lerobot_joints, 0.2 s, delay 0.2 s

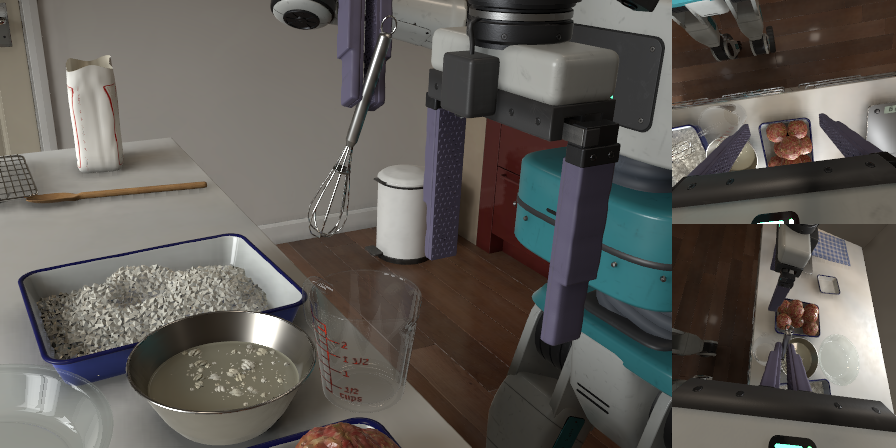R joints 101 20 -60 98 -85 90 -5, 444 48 1196, 26 49 -84, 97 -11 23, 10. L joints 115 49 -90 98 109 -106 52, 440 248 1102, 0 0 -100, 0 100 0, 128. Torso joints 358. Camera 740 623 1332, -39 -84 -38, -91 42 0
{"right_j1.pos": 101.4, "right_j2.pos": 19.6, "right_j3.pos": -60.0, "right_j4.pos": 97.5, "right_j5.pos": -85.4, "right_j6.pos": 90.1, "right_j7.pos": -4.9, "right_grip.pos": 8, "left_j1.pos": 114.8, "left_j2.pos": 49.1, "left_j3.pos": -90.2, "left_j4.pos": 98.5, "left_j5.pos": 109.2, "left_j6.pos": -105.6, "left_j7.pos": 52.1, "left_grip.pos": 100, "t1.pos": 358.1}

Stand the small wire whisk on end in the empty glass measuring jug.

{"right_j1.pos": 97.4, "right_j2.pos": 21.0, "right_j3.pos": -59.4, "right_j4.pos": 101.6, "right_j5.pos": -87.6, "right_j6.pos": 83.9, "right_j7.pos": 8.1, "right_grip.pos": 0, "left_j1.pos": 114.8, "left_j2.pos": 49.1, "left_j3.pos": -90.2, "left_j4.pos": 98.5, "left_j5.pos": 109.2, "left_j6.pos": -105.7, "left_j7.pos": 52.1, "left_grip.pos": 100, "t1.pos": 358.1}
